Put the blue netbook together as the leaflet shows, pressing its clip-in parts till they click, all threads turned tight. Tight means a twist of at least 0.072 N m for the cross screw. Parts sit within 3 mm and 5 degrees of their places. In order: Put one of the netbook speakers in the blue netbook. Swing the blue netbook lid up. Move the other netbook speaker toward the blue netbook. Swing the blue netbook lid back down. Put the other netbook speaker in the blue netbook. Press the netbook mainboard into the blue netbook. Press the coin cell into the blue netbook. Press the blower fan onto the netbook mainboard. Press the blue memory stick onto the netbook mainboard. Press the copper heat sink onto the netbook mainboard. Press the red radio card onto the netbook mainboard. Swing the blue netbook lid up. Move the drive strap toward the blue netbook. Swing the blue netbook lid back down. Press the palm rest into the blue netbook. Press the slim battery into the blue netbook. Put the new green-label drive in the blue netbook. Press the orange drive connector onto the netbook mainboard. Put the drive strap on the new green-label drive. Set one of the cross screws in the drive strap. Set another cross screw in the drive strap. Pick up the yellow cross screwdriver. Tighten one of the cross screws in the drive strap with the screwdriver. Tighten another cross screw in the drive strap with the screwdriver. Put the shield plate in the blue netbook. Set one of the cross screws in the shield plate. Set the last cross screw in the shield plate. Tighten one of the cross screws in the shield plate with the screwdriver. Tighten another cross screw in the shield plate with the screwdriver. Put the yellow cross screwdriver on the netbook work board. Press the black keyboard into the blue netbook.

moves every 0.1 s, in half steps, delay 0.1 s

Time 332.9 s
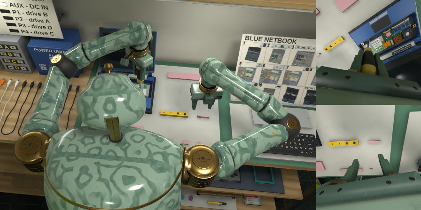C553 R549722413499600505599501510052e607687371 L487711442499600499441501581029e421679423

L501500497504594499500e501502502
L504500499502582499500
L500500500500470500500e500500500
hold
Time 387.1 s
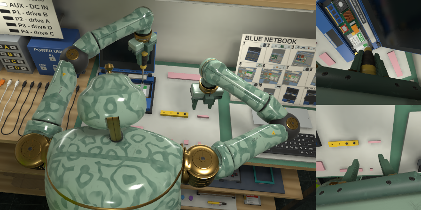C553 R549721413499600505599500510052e607687371 L490710463499600500571501571029e435666418

hold
hold
hold
L502502499500520500500
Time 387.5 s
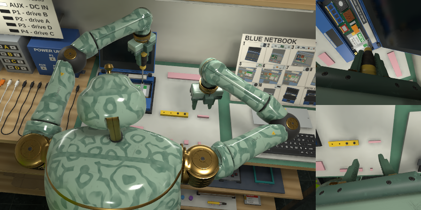C553 R549722413499600505599501510052e607687371 L489711463500600500571500571029e433666418

L503502501498538501500
L501502497500548500500
L501502497500548500500
L499502498499548498500
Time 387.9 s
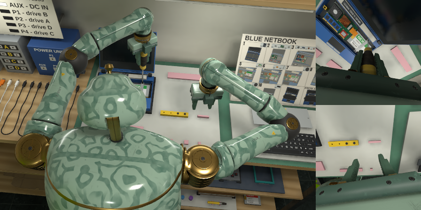C553 R549722413499600505599501510052e607687371 L490711463500600500587500550029e434667418

L499502498499548498500
L501502497500548500500
L501502496500548500500
L498502501497548499500
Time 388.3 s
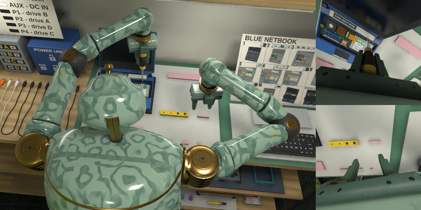C553 R549722413499600505599501510052e607687371 L490711463500600500598500518029e433669419

L498502501497548499500
L498502501497548499500
L499502496500548500500
L499502496500548500500
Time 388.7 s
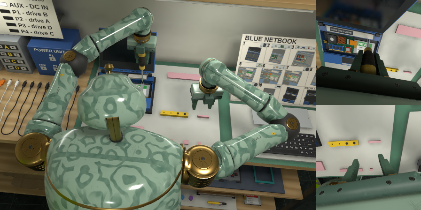C553 R549722413499600505599501510052e607687371 L489711463500600500599500484029e433671420

L499502496500548500500
L499502498498548501500
L499502498498548501500
L499502498498548501500
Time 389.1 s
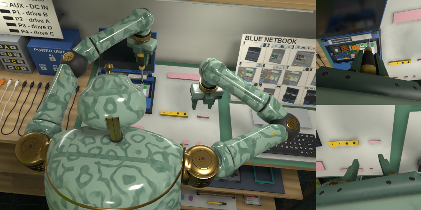C553 R549722413499600505599501510052e607687371 L489711463500600500586500448029e433674420

L499502498498548501500
L496502499497548499500
L496502499497548499500
L497502499498548501500
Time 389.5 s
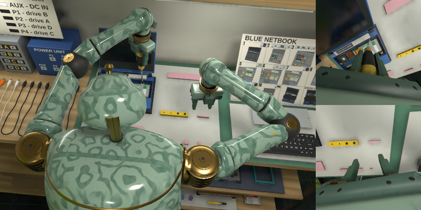C553 R549722413499600505599501510052e607687371 L489711463501600500563500422029e432676421

L499502498499548503500
L499502496501548502500
L498502501498548501500
L496502499498548501500
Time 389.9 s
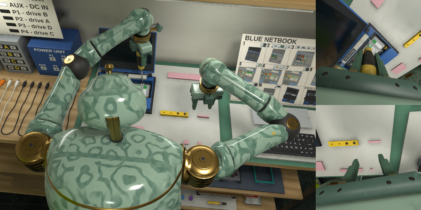C553 R549722413499600505599501510052e607687371 L489711463500600501537501407029e433678421

L496502501498548501500
L497504497501548502500
L497504497501548502500
L498504501499548503500
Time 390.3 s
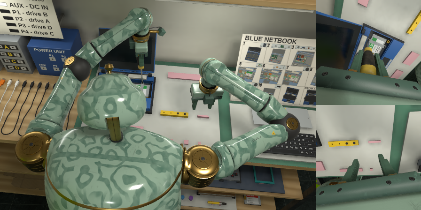C553 R549722413499600505599501510052e607687371 L489711463501600501499501400029e433681422

L499502503497548503500
L498502501499548503500e504502499
L496504499500548500500
L496504499500548500500e499500503
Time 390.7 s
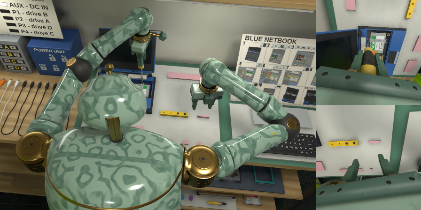C553 R549722413499600505599501510052e607687371 L489711463501600500470500405029e434681421

L499502503499546503500
L499504503499536503500
L497504499501526502500
L500500500500500500500
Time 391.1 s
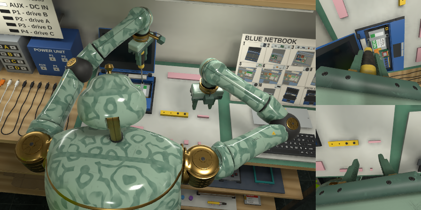C553 R549722413499600505599501510052e607687371 L489711463501600500444500417029e435682421

hold
L500500500
hold
hold
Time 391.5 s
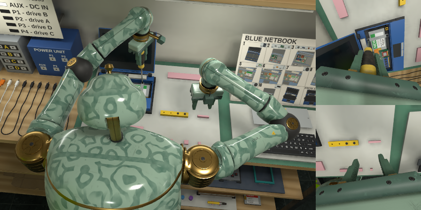C553 R549722413499600505599501510052e607687371 L489711464501600499447500415029e435681421

hold
L500496500500498500500
L498492501500494500500
L498488501500494500500
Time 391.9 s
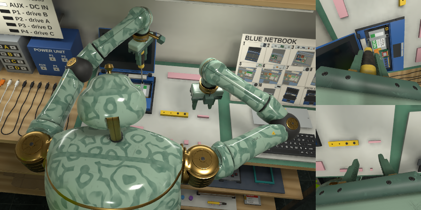C553 R549722413499600505599501510052e607687371 L488710464501600499449500414029e435681421

L499486498500496500500
L501490497
hold
hold
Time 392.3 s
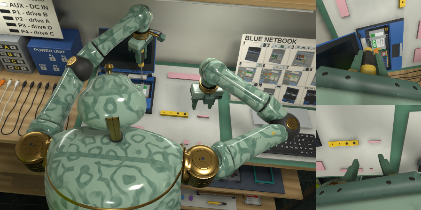C553 R549722413499600505599501510052e607687371 L489708464501600499450499413029e436679421

hold
R517502501500510500466 L499490498
R540504502500522500500 L497482497
R575508504498538501500 L488470487502498499500
R605512507499554503500 L473462479e453470504
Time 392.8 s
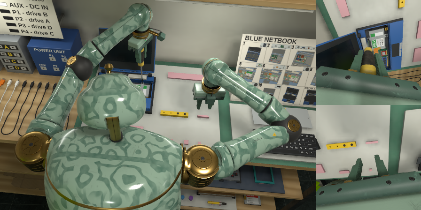C553 R555722414499600505600501500018e609688365 L488706463501600499450500413029e434677421

R620514509499564503500 L443468463e410462507
R628514508498566501500 L418480444e376466505
R629514510497568499500 L398494429e359484498
R629516510500568500500 L393498424
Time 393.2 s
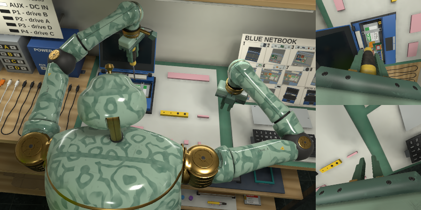C553 R577725415499600504592502461018e613689353 L478701456501600501451502413029e418672422

R631516510500568500500 L392496421499502503500e369478470
R632514507498568501500 L393494420e378476458
R630514508498568501500 L392496423e384484450
R629516510499570498500 L391498425e390496444
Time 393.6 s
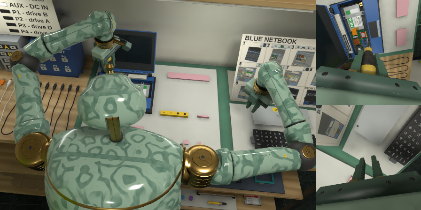C553 R604729418499600502562502422018e614689347 L455700440501600502450502413029e390669416

R629518512499570498500 L394498428e394500436
R627516511499566498500 L403496432e407482424
R609524508497556499500 L427498447e431476432
R586528507499544498500 L454498466e456474447
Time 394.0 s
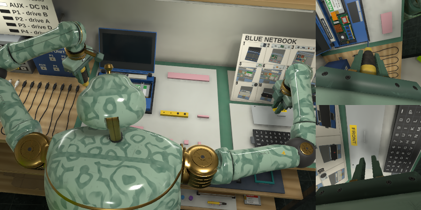C553 R634733420499600500511500401018e613690353 L431700424501600501451501413029e364666399

R550526505501528497500 L478498482
R522520504501512497500
R507512502 L497500499
hold
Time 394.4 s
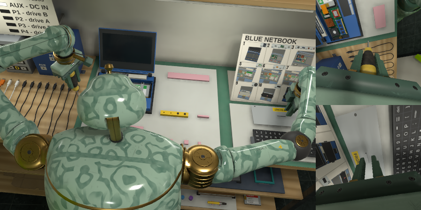C553 R643738421499600500494500400018e612691356 L427700421500600500450500413029e362664396

hold
hold
R496504501
R490512503
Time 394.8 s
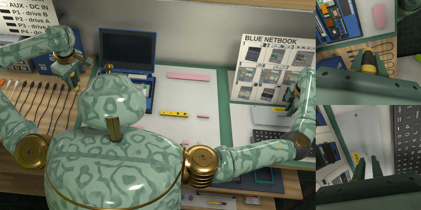C553 R644738421500600500494500400018e612691356 L427700421500600500451500413029e361664396

R485520505
R485526505
R489526505
R492522502
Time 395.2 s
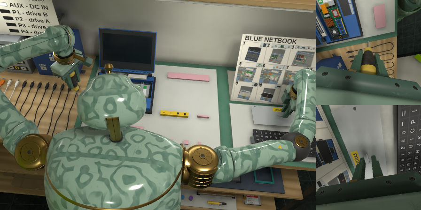C553 R641743422500600500494500400018e612693356 L427700421500600500451500413029e361664396

R496514501
R500508500
hold
hold
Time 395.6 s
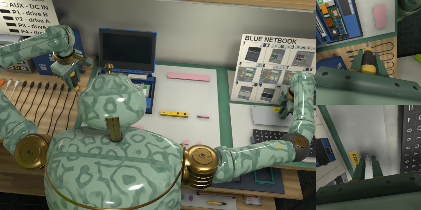C553 R640746423500600500494500400018e612693356 L427700421500600500451500413029e361664396

hold
R499498498500500500482
hold
hold
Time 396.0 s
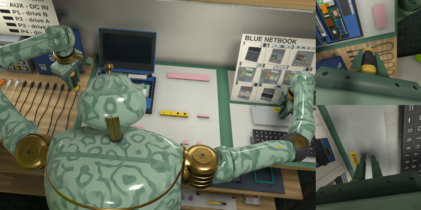C553 R640746423500600500494500400003e612693356 L427700421500600500451500413029e361664396

hold
R499494498
R499484498
R496468499500498500500
R489454497500494500500
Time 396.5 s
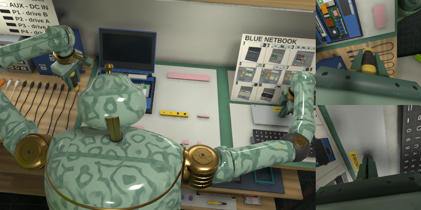C553 R640744422500600500495500400003e612693356 L427700421500600500451500413029e361664396

R468452491500484500500
R438464482500468500500
R407480477500454500500
R387492472501444502500
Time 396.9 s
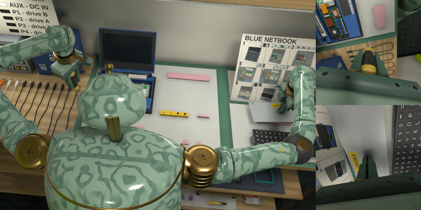C553 R633737421501600500507500400003e613691351 L427700421500600500451500413029e362664396

R375498470499438503500
R372498466499436503500
R372500466498436501500
R373500468498436501500
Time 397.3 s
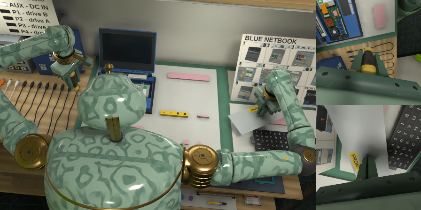C553 R605735414501600501553501415003e615690342 L427700421500600500451500413029e362664396

R373500475497436503500
R373500483499436503500
R371500496498434501500
R371500509498432501500e485506586
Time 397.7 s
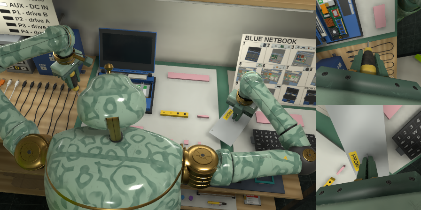C553 R582736410501600501582500443003e614691345 L427700421500600500451500413029e362664396

R370500520499432503500
R371498521501434502500
R371498521500434500500
R371498521500434500500
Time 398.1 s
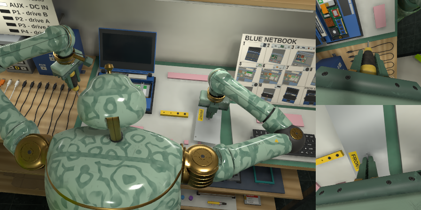C553 R556736413500600500599500488003e609692366 L427700421500600500451500413029e362665396

R372500525501434502500
R372500527499434503500
R377498536499436503500
R383498549501438502500e398522588 L499498498
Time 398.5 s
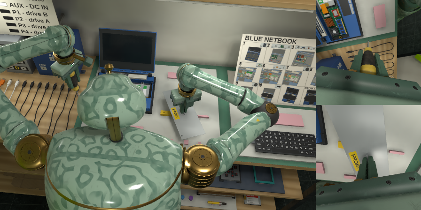C553 R529736418500600500593500536003e594693390 L427700421500600500451500413029e362664396

R387498560503440501500e390528578
R389500566503442501500e384526565
R387500569503442501500e379522554
R387500567503440501500e373524544
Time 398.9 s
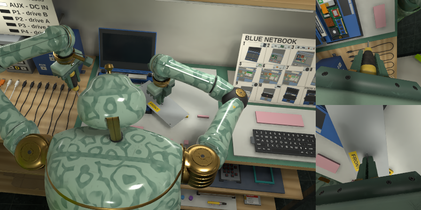C553 R503735432500600499565500576003e565698409 L427700421500600500451500413029e362664396

R389500568503442501500e370522534
R390498570503442501500e364520521
R398504563503446501500e371510511
R412510553503452501500e385506500
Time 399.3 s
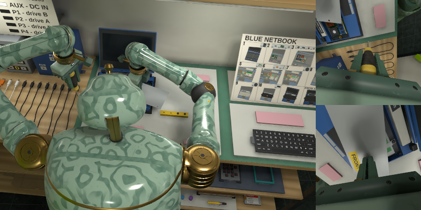C553 R482735445500600499533501594003e544701414 L427700421500600500451500413029e362664396

R437514539503466501500
R464518520503482501500
R485514507503492501500
R496506501
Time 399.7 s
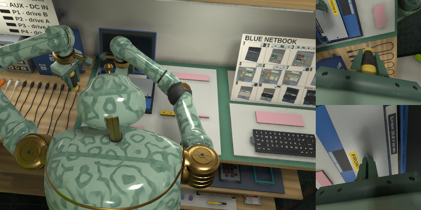C553 R469738454500600499508501600003e525703413 L427700421500600500451500413029e362664396

hold
hold
hold
R502502499
R503504501
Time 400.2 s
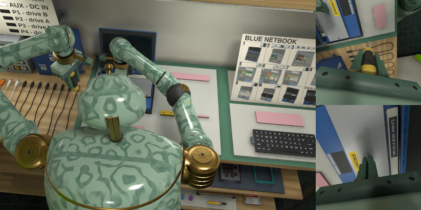C553 R468739454500600500507500600003e525704413 L427700421500600500451500413029e361664396

R501506502
R500506500
R499508498
R502508499
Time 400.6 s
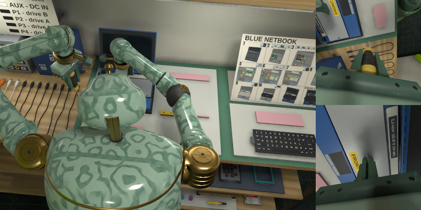C553 R468741454500600500507500600003e525704413 L427700421500600500451500413029e361664396

R502508499
R500508500
R499510498
R499510498501502502500
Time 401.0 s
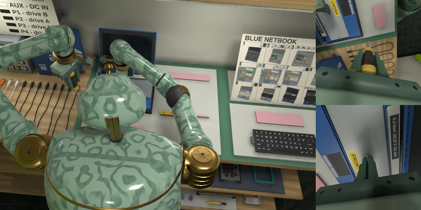C553 R468743455501600500507500600003e524706413 L427700421500600500451500413029e361664396

R500498500500500500500
R499498498
hold
hold
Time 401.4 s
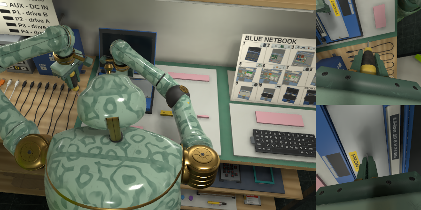C553 R468743455501600500507500600003e524705413 L427700421500600500451500413029e361665396

hold
hold
R499498498501500502500
R499496498
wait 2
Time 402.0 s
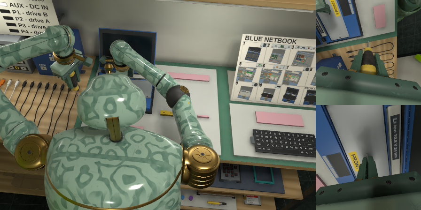C553 R468743454500600500507500600003e525706413 L427700421500600500451500413029e361664396

hold
R502500499
R502502499
R500504500
R499504498
R499504498
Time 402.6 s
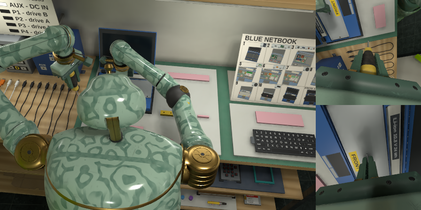C553 R468743454501600500507500600003e524706413 L427700421500600500451500413029e361664396

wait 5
R499504496
R497504499
R498504501
hold
R501504502
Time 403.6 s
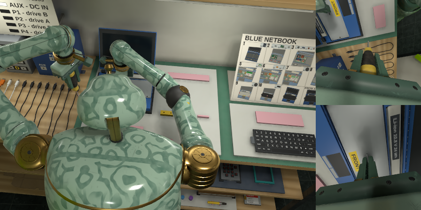C553 R468743454500600500507500600003e524706413 L427700421500600500451500413029e362664396

R503504501
hold
hold
R502502499501502497500
hold
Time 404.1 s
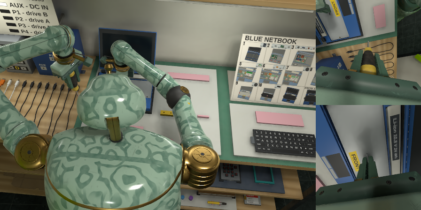C553 R468743455499600500507500600003e525706413 L427700421500600500451500413029e361664396

R500504500500502500500
R500504500498500501500
R499504498501500502500
R499504498501500502500
